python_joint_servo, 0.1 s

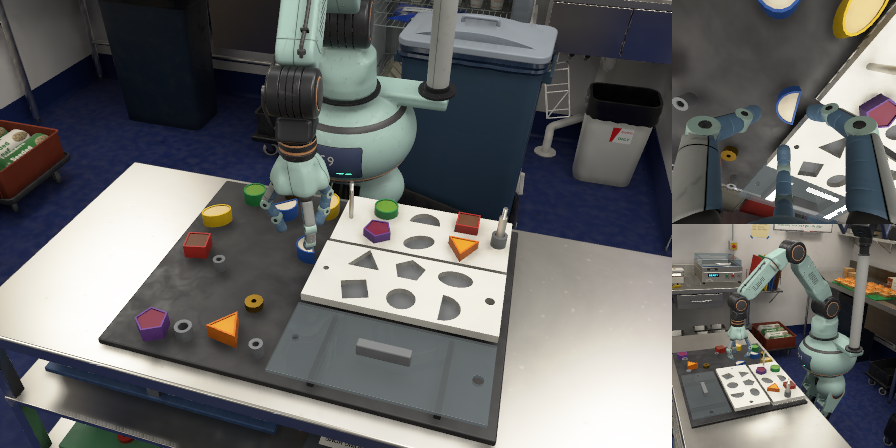R joints -8 30 101 0 45 -85, 497 74 79, -1 1 -100, -5 100 2, 59, tips 0 -37 147, 33 19 147, -33 19 147. Torso joints 314. Base. Camera 1255 361 711, -76 -23 -61, -29 96 0
arm.servo_j([-0.139, 0.522, 1.757, 0.006, 0.787, -1.489])
arm.gripper.move(0.059)
arm.move_thumb(0.000, -0.037, 0.147)
arm.move_index(0.033, 0.019, 0.147)
arm.move_middle(-0.033, 0.019, 0.147)
torso.move(0.314)
base.move(0.000, 0.000, 0.000)

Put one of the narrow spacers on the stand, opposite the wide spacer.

arm.servo_j([-0.032, 0.577, 1.665, 0.007, 0.822, -1.595])
